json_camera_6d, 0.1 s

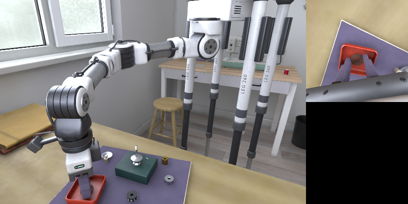R -163 206 477, 2 92 38, -36 -35 87, 31. Camera 399, 0 -92 -38
{"arm": {"position": [-0.163, 0.206, 0.477], "rotation": [-0.934, 0.156, -0.322, -0.357, -0.352, 0.865], "gripper": 0.031}}

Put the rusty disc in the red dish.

{"arm": {"position": [-0.163, 0.207, 0.477], "rotation": [-0.934, 0.155, -0.322, -0.356, -0.351, 0.866], "gripper": 0.046}}
